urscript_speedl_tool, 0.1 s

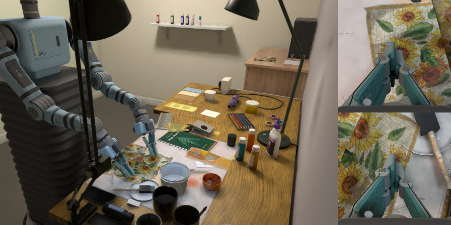R -161 643 825, 53 84 -11, -20 0 -98, 0. L -68 643 973, 32 84 -45, -72 -9 -68, 0. Camera 670, 0 42 91, 100 -1 0

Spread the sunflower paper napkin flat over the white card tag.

speedl(in_tool([-0.013, 0.001, 0.013, 0.00, 0.00, 0.00]), a=5) # right
rq_move(255) # right
speedl(in_tool([-0.006, -0.043, -0.007, 0.00, 0.00, 0.00]), a=5) # left
rq_move(255) # left
